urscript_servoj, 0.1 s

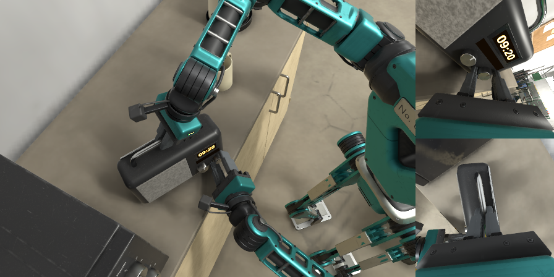R joints -58 144 68 92 -90 76 36, 567 -199 182, 45 -12 -89, 25 -94 25, 12. L joints 44 10 -54 87 -87 43 -4, 452 -167 56, 3 -98 -21, -68 -18 71, 33. Torso joints 166. Camera 514 155 723, -7 -51 -86, -95 29 -10
servoj([-1.0130, 2.5124, 1.1790, 1.6060, -1.5773, 1.3264, 0.6302]) # right
rq_move(224) # right
servoj([0.7732, 0.1745, -0.9421, 1.5147, -1.5156, 0.7570, -0.0709]) # left
rq_move(165) # left
set_torso([0.166])

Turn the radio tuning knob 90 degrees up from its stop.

servoj([-1.0197, 2.5069, 1.1758, 1.6103, -1.5806, 1.3174, 0.6325]) # right
rq_move(254) # right
servoj([0.7747, 0.1725, -0.9422, 1.5121, -1.5150, 0.7573, -0.0712]) # left
rq_move(255) # left
